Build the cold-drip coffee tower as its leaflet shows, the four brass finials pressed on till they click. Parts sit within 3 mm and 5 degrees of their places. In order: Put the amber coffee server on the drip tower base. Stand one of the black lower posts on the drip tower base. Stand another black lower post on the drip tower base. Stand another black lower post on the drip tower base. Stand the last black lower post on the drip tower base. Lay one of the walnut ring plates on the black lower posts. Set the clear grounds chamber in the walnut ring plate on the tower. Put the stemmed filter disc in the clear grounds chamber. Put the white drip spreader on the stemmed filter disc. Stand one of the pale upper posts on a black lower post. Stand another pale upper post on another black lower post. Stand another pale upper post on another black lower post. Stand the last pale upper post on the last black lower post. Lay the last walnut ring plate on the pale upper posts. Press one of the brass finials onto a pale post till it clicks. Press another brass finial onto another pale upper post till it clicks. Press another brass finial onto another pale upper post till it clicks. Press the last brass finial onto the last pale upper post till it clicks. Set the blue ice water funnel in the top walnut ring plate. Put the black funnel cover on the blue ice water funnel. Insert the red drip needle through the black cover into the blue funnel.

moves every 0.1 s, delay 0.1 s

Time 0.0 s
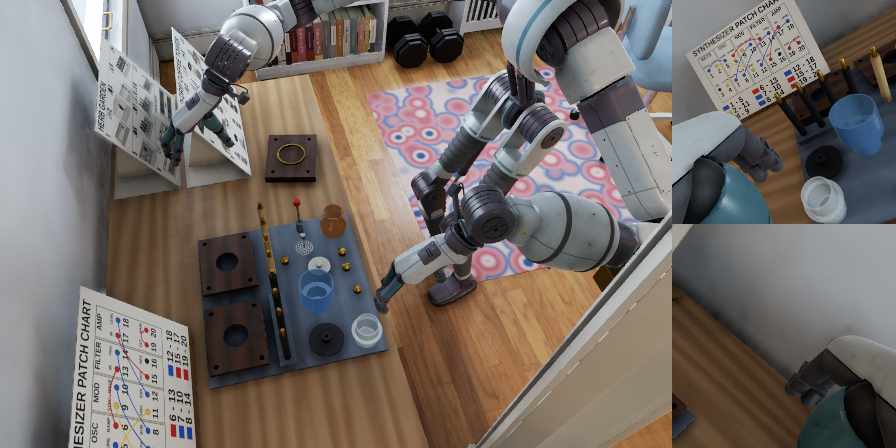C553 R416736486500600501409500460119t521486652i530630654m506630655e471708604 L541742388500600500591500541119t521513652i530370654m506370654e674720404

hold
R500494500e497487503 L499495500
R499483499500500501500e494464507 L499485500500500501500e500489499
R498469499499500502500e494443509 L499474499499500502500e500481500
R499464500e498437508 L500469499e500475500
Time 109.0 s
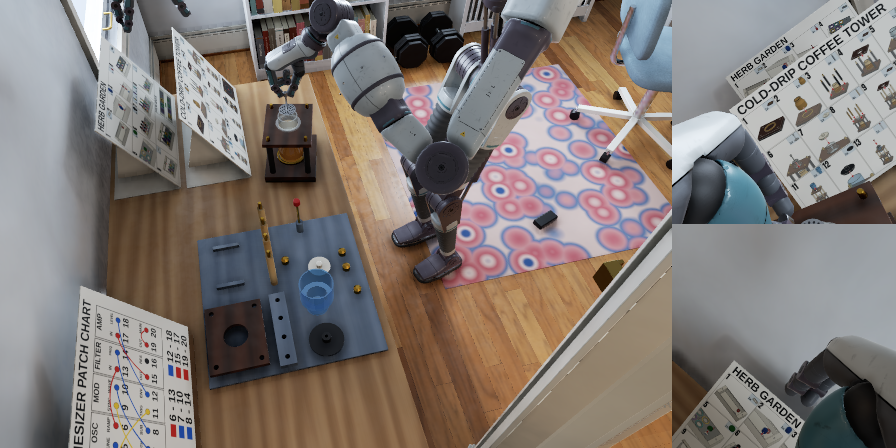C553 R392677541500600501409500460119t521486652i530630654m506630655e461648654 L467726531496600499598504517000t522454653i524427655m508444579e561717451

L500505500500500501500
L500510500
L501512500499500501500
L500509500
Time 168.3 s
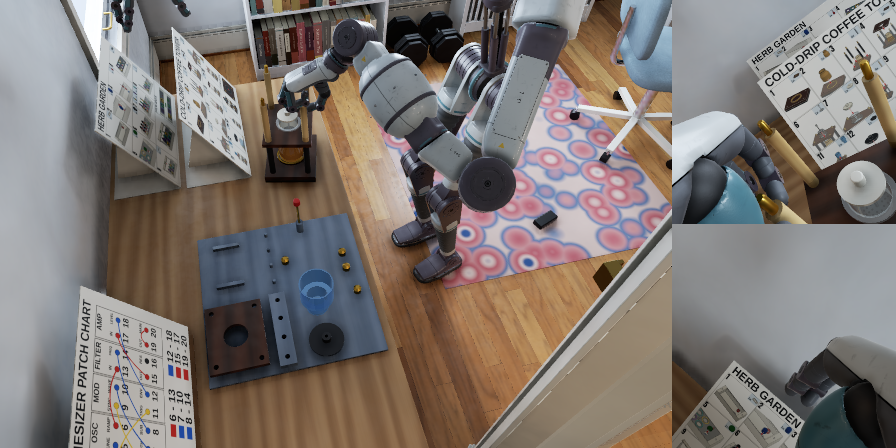C553 R392677541500600501409500460119t521486652i530630654m506630655e461648654 L479729512494600497598507516007t526462633i528425636m509444578e582713436

Lt500507502i499492499m500501504
Lt499506500i498492499m500502509
Lt499502500i498495500m500502509
Lt499498499i499499500m500501509
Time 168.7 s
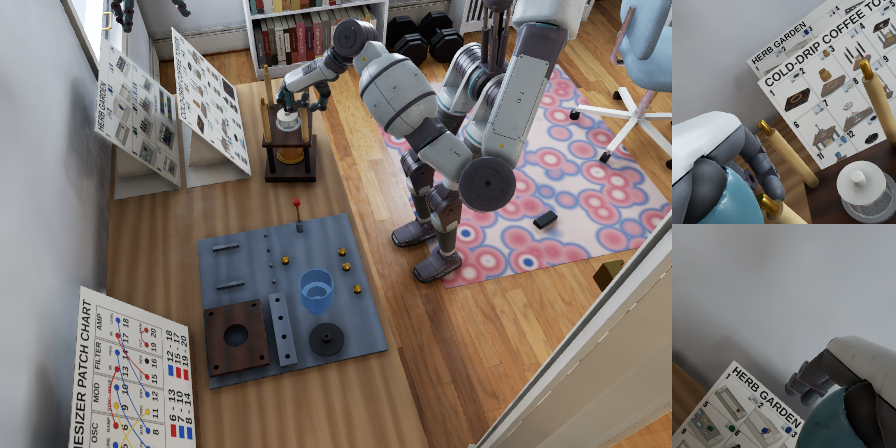C553 R392677541500600501409500460119t521486652i530630654m506630655e461648654 L479729512494600497598507516015t525467634i526418635m509446586e582713436

Lm500500506
Li500501500
L500499500m500499502
hold
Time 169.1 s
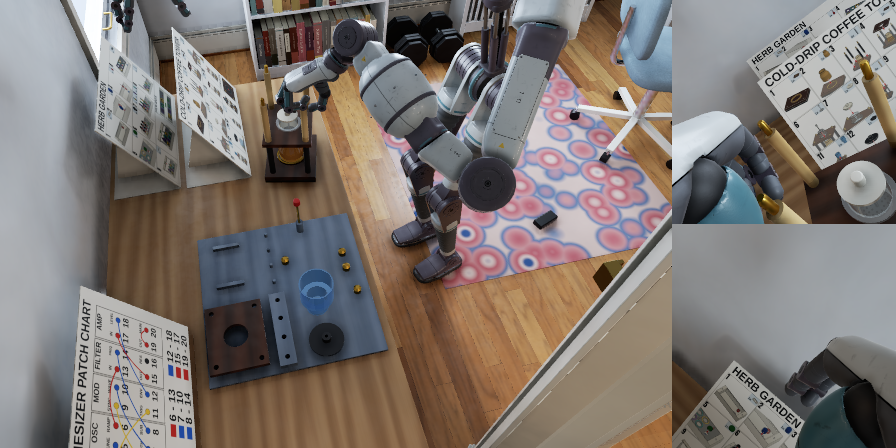C553 R392677541500600501409500460119t521486652i530630654m506630655e461648654 L479729512494600497598507516013t524465633i526418635m509446592e582713436

hold
hold
L500488500e492493497
L500474500499500500500e486488496
L500459500e479484496
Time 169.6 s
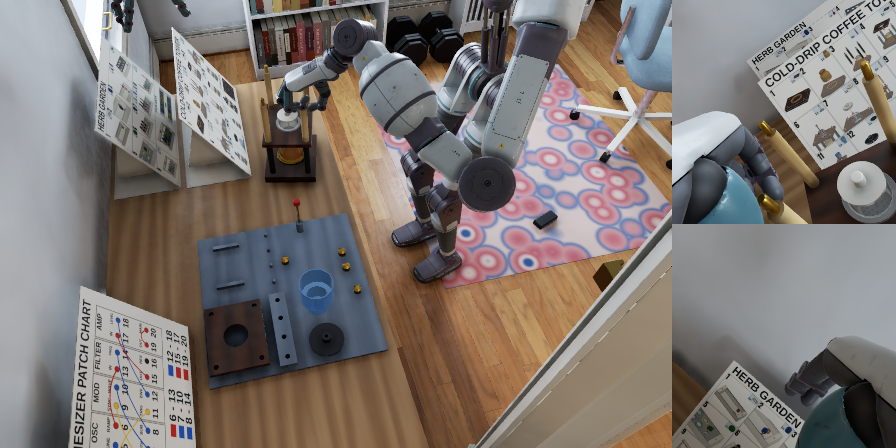C553 R392677541500600501409500460119t521486652i530630654m506630655e461649654 L479726512493600497598507516013t525465633i526418635m509445593e579711435

L500455499e478483498
L499465495500498499500e483486498
L497480492500496499500
L498493493
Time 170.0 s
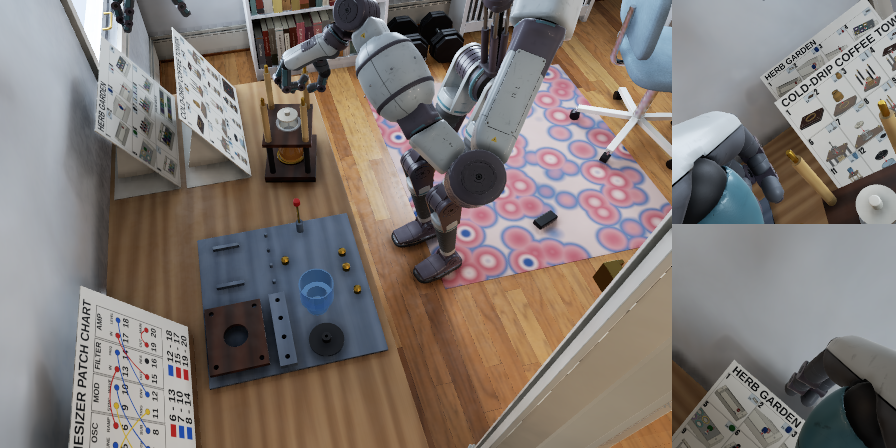C553 R392677541500600501409500460119t521486652i530630654m506630655e461648654 L479711511494600497598507518013t525465633i526418635m509445593e573706434

hold
hold
hold
hold
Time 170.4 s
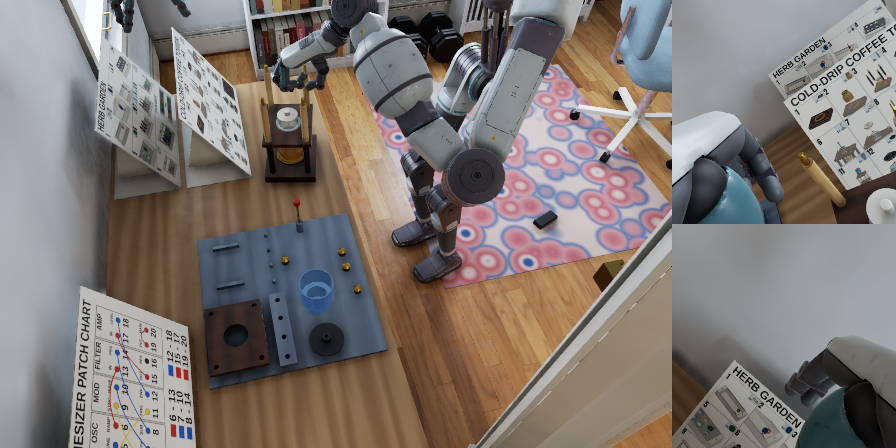C553 R392677541500600501409500460119t521486652i530630654m506630655e461648654 L478710510494600497598507519013t525465633i526418635m509445593e572705434

Lt500501501i499498502m500500501
Lt500508510i499488512m499499514
Lt500524519i501471519m498489538
Lt500535518i505460515m499454556
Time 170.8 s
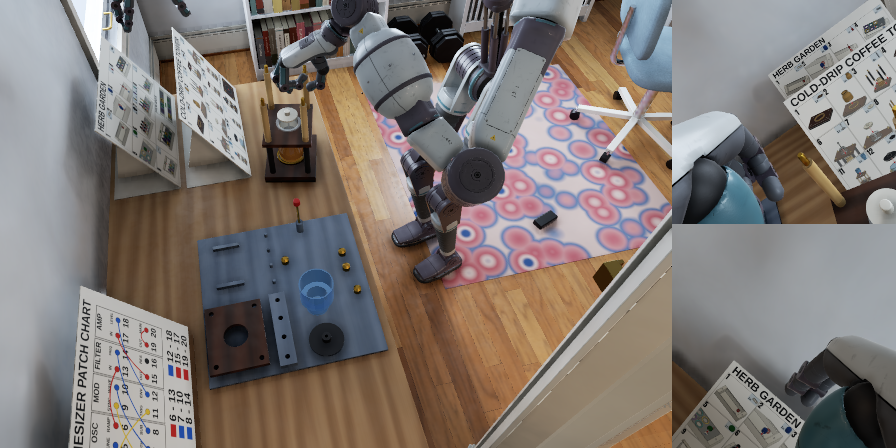C553 R392677541500600501409500460119t521486652i530630654m506630655e461648654 L478710510494600497598506519029t525474644i525404649m508445610e572705434

Lt498536509i508467505m501429545
Lt498525501i507485500m502437522
Lt498512498i504495499m502470502
Lt498506498i502497499m501489499
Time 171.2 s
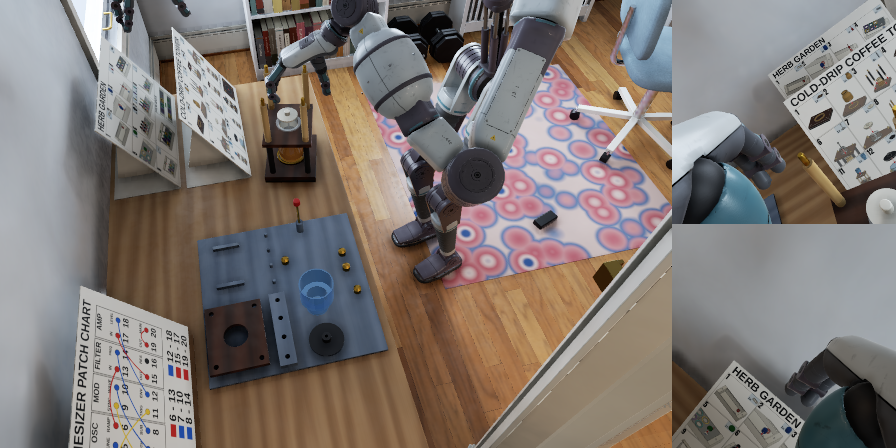C553 R392677541500600501409500460119t521486652i530630654m506630655e461648654 L478710510494600497598506519118t523511653i533372654m509374655e572705434

Lt499503499
hold
hold
hold
L497500491500496500500t500493501i500507501m500503500
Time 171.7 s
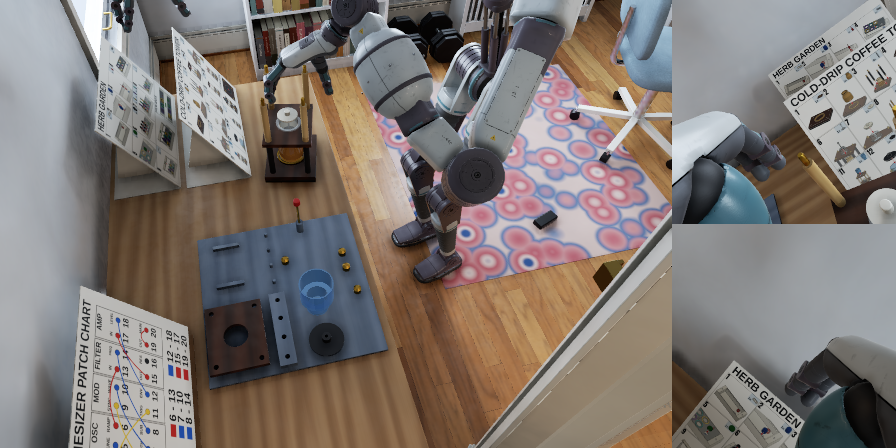C553 R392677541500600501409500460119t521486652i530630654m506630655e461648654 L478710510494600497598507519119t521514652i534370653m509370654e572705434

L493501480500492500500t500489501i500510501m500506500
L488507465501486500500t500487501i500512501m500509500
L485514455501482500500t500489500i500510500m500510500
L483520449500480500500t500489500i500510500m500511500
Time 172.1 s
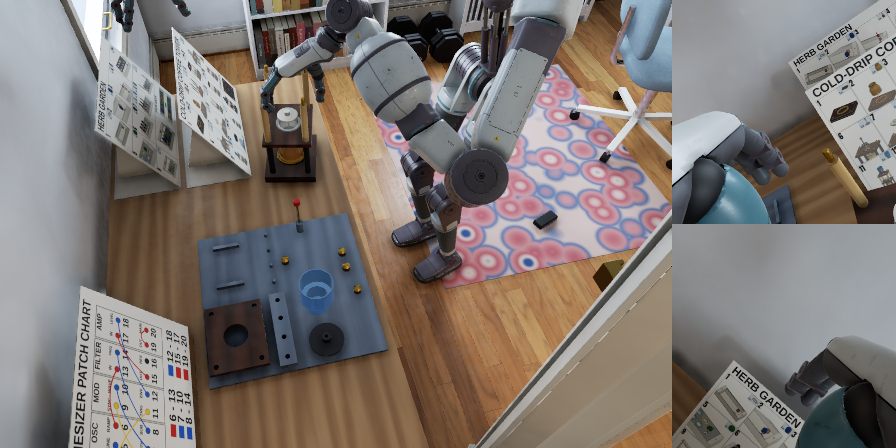C553 R392677541500600501409500460119t521486652i530630654m506630655e461648654 L474712498495600497593506536098t522500653i534383654m509379654e576706433

L483523450500480500500i500511500m500511500e510502496
L482525450500479500500t500492500i500506500m500511500e508502498
L482527449500479500500t500494500i500506500m500505500
L482527449499480500500m500505500
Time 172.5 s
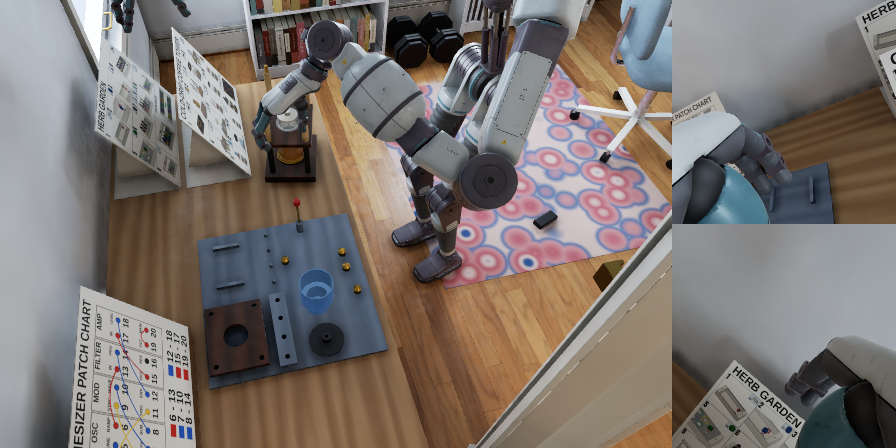C553 R392677541500600501409500460119t521486652i530630654m506630655e461648654 L467722477497600497579504561077t522490653i534393654m509392654e579707432

L483529450499480500500i500502500m500501500
L483530450499480501500t500493500i500504500m500504500
L482530450499479501500t500499500i500501500m500502500e497505505
L483531451500480501500m500502500e494504506
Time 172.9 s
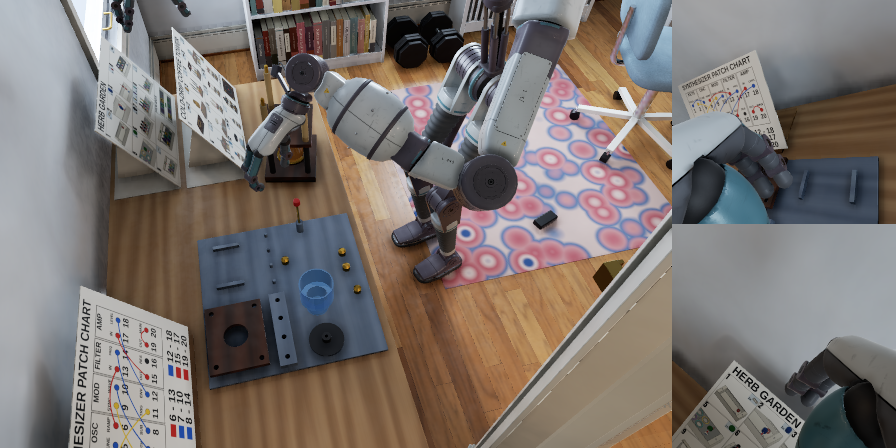C553 R392677541500600501409500460119t521486652i530630654m506630655e461648654 L460734457499600496560504580068t522485653i534397654m509395654e579710434

L482531451500480501500m500501500e491504507
L483532451499480501500
L483531451499480501500t500501500
L483531452499480501500
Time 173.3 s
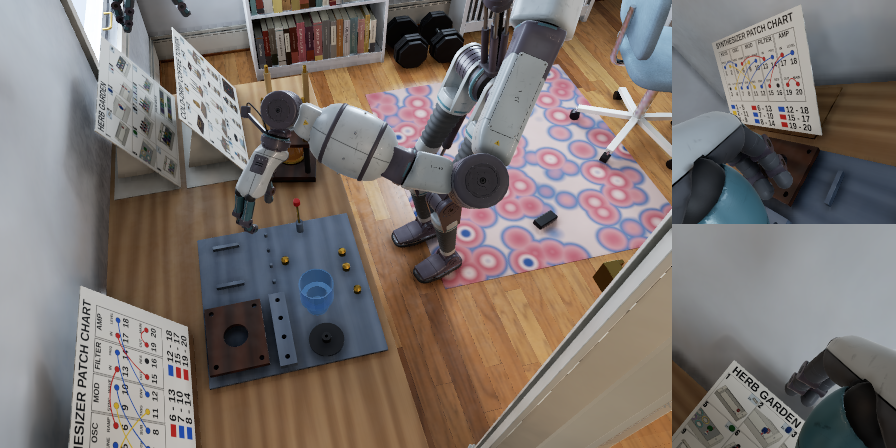C553 R392677541500600501409500460119t521486652i530630654m506630655e461648654 L453747438500600497535503593071t522487653i534397654m509396654e575711437

L482531451499480501500
L482532451499480501500
L482532451499480501500e471495514
L483533452499481501500
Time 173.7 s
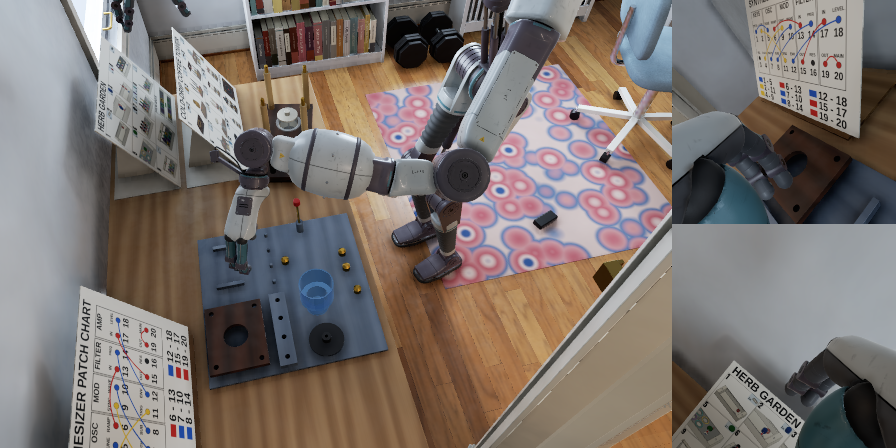C553 R392677541500600501409500460119t521486652i530630654m506630655e461648654 L447760418501600497508503600071t522487653i534397654m509396654e564711443

L483531452499481501500
L484528457499483501500
L486523464498485501500
L490517474498489501500
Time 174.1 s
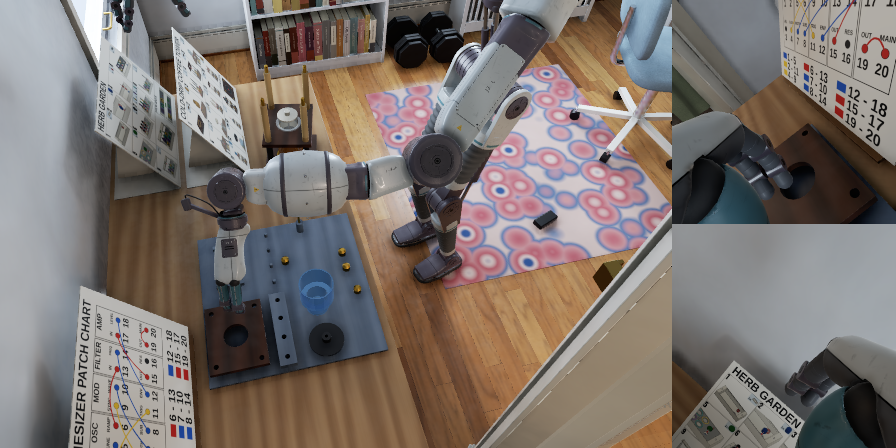C553 R392677541500600501409500460119t521486652i530630654m506630655e461648654 L441771401502600498485502599071t522487653i534397654m509396654e549706451

L493511483498493501500
L497505491499496501500
L498502497
hold
